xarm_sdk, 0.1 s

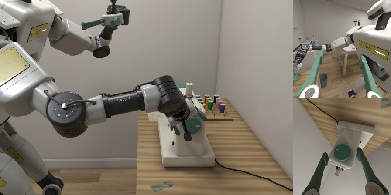R 737 -184 231, 35 71 -61, -87 -1 -50, 100. L 369 86 577, -36 -93 -7, -93 36 -10, 124. Camera 558 -1256 709, 1 95 -33, 100 -1 0
right.set_servo_cartesian([736.5, -184.3, 230.7, -140.6, 37.8, -62.7])
right.set_gripper_position(687)
left.set_servo_cartesian([368.8, 85.9, 576.6, -123.9, -82.8, -167.3])
left.set_gripper_position(850)

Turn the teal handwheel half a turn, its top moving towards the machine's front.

right.set_servo_cartesian([738.6, -180.2, 227.2, -140.6, 37.8, -62.7])
right.set_gripper_position(632)
